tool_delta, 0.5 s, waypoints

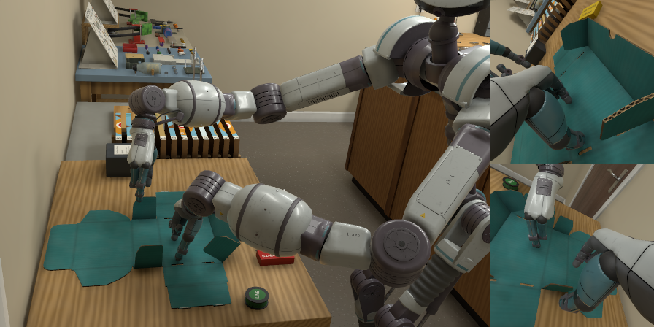R -225 704 1262, 1 100 2, -8 2 -100, 43, tips 21 15 154, 21 102 155, 8 54 92. L -108 787 1121, -26 96 -7, 26 0 -96, 43, tips 21 -15 153, 22 -102 154, 8 -54 93. Base. Camera 1610, 4 43 90, 100 -9 0

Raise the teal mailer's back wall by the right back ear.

R481498520498499468500t500500500i500499500m500500499 L506500520500502501485t505491500i503502501m500500500
